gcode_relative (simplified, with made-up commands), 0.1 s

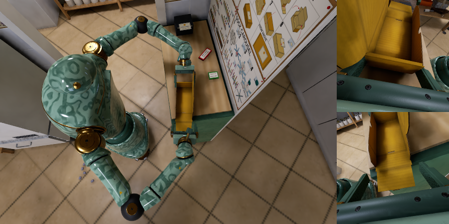R 523 -170 48, 12 81 -57, 99 -15 -1, 110. L 566 86 37, -13 -80 -59, -99 16 -1, 98. Base. Camera 469 -402 911, -2 35 -93, 99 -12 -7

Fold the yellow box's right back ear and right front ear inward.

T1 G91 G1 X0.5 Y4.6 Z-1.8
T2 G91 G1 X0.0 Y0.0 Z0.0 A0.0 B0.0 C0.0 S87.9
